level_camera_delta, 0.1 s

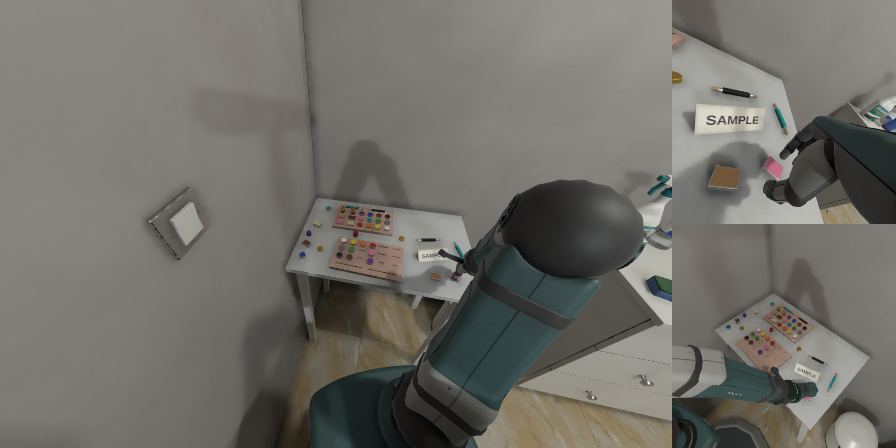R 414 644 444, -8 99 8, 71 0 70, 22, tips 15 21 124, 15 73 125, 6 43 74. Base. Camera 687, 0 68 73, 100 0 0

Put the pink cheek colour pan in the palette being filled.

R515505495500504500501t500500500i500500500m500500500 B500500500
